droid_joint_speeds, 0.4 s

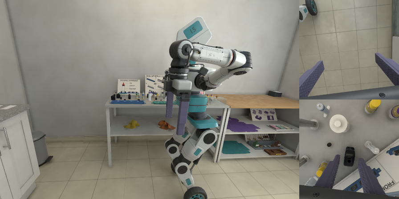R joints 85 138 -92 107 -88 84 -71, 76 -633 69, -1 1 -100, 64 -77 -1, 45. L joints -12 115 11 72 114 -95 -12, 386 600 244, 0 0 -100, 0 100 0, 128. Torso joints 318. Base. Camera 555 1061 469, -15 -95 -28, -99 14 4

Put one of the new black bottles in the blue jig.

[0.12, -0.02, -0.22, -0.02, -0.12, -0.11, 0.01, 0.65, 0.00, -0.01, -0.01, 0.01, -0.01, 0.01, 0.01, 0.00, 0.008, 0.000, 0.000, 0.000]
